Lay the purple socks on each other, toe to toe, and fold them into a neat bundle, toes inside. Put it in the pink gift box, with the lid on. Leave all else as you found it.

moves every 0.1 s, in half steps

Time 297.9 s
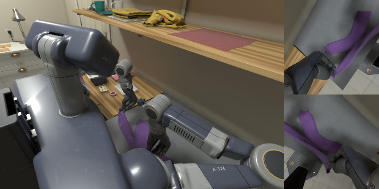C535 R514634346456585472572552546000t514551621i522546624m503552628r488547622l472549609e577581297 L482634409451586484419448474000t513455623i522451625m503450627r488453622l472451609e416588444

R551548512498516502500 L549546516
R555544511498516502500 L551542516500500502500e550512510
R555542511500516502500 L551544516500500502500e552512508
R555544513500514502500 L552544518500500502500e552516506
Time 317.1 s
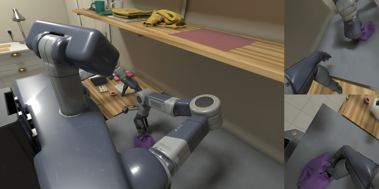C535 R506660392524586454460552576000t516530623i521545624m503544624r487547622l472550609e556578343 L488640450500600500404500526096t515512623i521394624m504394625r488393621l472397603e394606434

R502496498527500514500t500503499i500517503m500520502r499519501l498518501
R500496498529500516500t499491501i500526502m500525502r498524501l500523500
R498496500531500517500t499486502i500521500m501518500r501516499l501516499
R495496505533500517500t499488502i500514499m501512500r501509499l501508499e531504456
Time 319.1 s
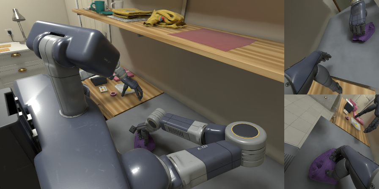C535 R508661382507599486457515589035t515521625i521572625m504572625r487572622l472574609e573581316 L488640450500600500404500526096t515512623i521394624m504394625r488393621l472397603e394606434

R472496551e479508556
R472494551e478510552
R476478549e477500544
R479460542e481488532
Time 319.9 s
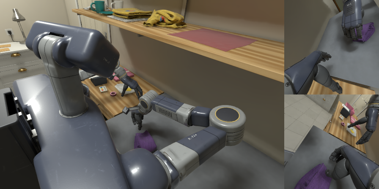C535 R500649397507599487457515589035t515521625i521572625m504572625r487572622l472574609e566578330 L488640450500600500404500526096t515512623i521394624m504394625r488393621l472397603e394606434

hold
hold
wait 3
R501500496
hold
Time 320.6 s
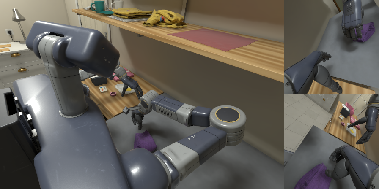C535 R500649397506599487457515589035t515521625i521572625m504572625r487572622l472574609e566578329 L488640450500600500404500526096t515512623i521394624m504394625r488393621l472397603e394606434

hold
hold
R518496485502502500500 L504502475502496500500e495494497
R540490469502504500500 L512506451502490500500e489490494
R561484453504506501500 L519510430500484500500
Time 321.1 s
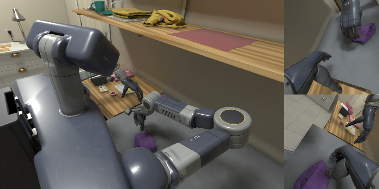C535 R505649395507599487458514590035t515521625i521572625m504572625r487572622l472574609e568577324 L490641445500600500403500523096t515512623i521394624m504394625r488393621l472397603e392605433

R574484445505508503500e535494405 L523512415500480500500
R582482444505508503500 L525514407500478500500
R586482441504508501500 L527514404500478500500
R586482441504508501500e516508386 L527514404500476500500
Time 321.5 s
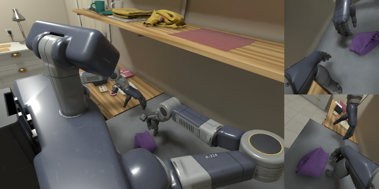C535 R522645383504600491463510593035t515521625i521572625m504572625r487572622l472574609e576577301 L495644426500600500400500507096t515512623i521394624m504394625r488393621l472397603e392602433

R584482442504510501500e510526387 L527514404500476498500
R583482440504510501500e504546386 L527516402498476498500
R585482439504508501500 L527516402498476500500
R586482441504508501500 L527514404500476500500
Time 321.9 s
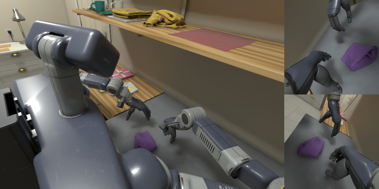C535 R540641370502600495470506595035t515521625i521572625m504572625r487572622l472574609e576584276 L501648406500600500401500490096t515512623i521394624m504394625r488393621l472397603e406599441

R586482443504510501500 L527514406500476498500
R586482441502510502500e471518422 L524514413500478498500
R584482442502508500500e470516428 L522512421500480500500
R576484445504508499500e470518442 L516510437500484500500
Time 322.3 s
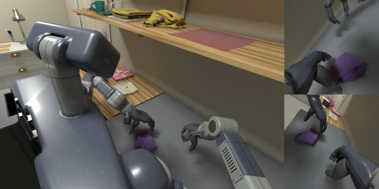C535 R559637358501600498476503597035t515521625i521572625m504572625r487572622l472574609e570590257 L506651387500600501403500474096t515512623i521394624m504394625r488393621l472397603e439602447

R569486452504508501500e474516452 L511506456500488500500
R555486463502506502500e483514470 L504502477
R538488473502504500500e489508484 L501500492
R518496485e495506495
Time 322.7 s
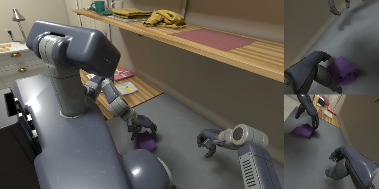C535 R572635349500600500481500598035t515521625i521572625m504572625r487572622l472574609e565593249 L508652381500600501405500469096t515512623i521394624m504394625r488393621l472397603e453603445

hold
R498498500
hold
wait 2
R496498501 L496500501
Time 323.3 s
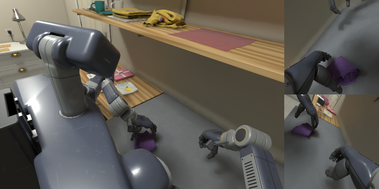C535 R573634349500600500481500598035t515521625i521572625m504572625r487572622l472574609e565593249 L508652381500600501405500469096t515512623i521394624m504394625r488393621l472397603e453603445

R494498503
L496500501
hold
hold
hold
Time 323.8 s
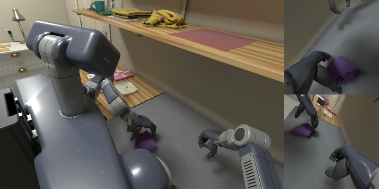C535 R572634349500600500481500598035t515521625i521572625m504572625r487572622l472574609e565593249 L508652381500600501405500469096t515512623i521394624m504394625r488393621l472397603e452603446

L505518495
L511538492
L511542492
L507538493e510516496
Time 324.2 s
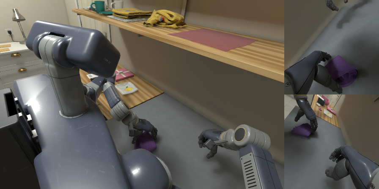C535 R572634349500600500481500598035t515521625i521572625m504572625r487572622l472574609e565593249 L510659380500600500405500469096t515512623i521394624m504394625r488393621l472397603e454607445

L501534496
L500532498
L498530500
L498528500
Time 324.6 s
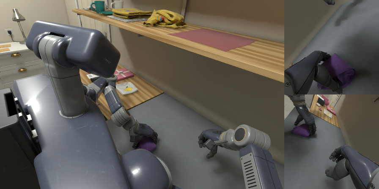C535 R572634349500600500481500598035t515521625i521572625m504572625r487572622l472574609e565593249 L510666380500600501405500469096t515512623i521394624m504394625r488393621l472397603e455610444

L498516500
hold
hold
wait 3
Lt500496501i500510501m500505500r500506500l500504502
